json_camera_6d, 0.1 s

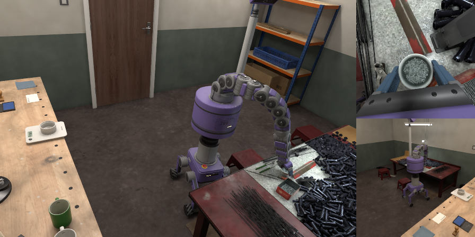R 776 369 1803, 37 67 64, 36 53 -77, 81. Base. Camera 1241, 10 -84 -53
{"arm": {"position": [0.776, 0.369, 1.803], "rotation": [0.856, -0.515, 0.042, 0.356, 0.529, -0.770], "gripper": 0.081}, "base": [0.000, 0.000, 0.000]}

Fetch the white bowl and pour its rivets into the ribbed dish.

{"arm": {"position": [0.775, 0.332, 1.777], "rotation": [0.856, -0.516, 0.034, 0.349, 0.528, -0.774], "gripper": 0.066}, "base": [0.000, 0.000, 0.000]}
